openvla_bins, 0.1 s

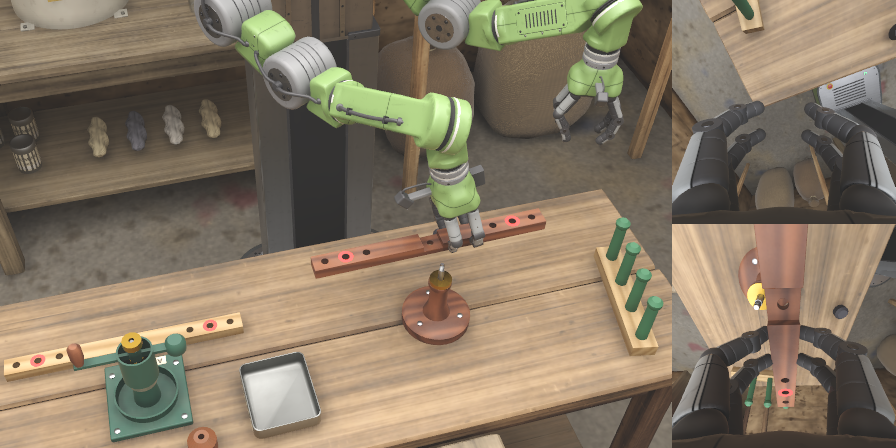R 204 16 1410, 20 64 74, -27 -70 67, 25, tips 19 -20 145, 18 21 145, -18 21 145, -18 -20 145. L 458 -173 1575, 1 74 67, -99 -9 11, 44, tips 18 30 147, 18 -30 146, -18 -30 146, -18 30 146. Base. Camera 2003, 0 -69 -72

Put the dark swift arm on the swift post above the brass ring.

133 134 125 128 128 128 21 128 128 128 128 128 128 128 128 128 128 128 128 128 128 128 128 128 128 90 128 128 128 128 128 128 128 128 128 128 128 128 128 128 128
